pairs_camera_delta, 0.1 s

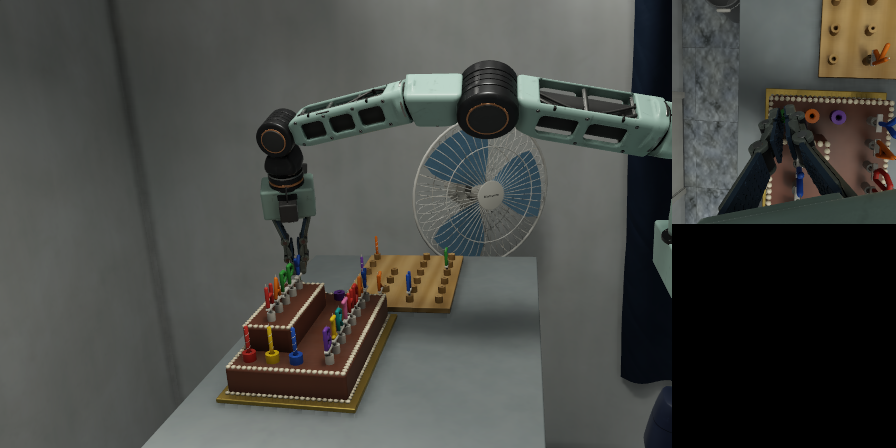R -75 77 1273, 7 83 55, 100 -9 0, 5. Base. Camera 539, -8 -96 -27

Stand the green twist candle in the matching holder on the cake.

position x=-1 y=+4 z=+1 grip=-5
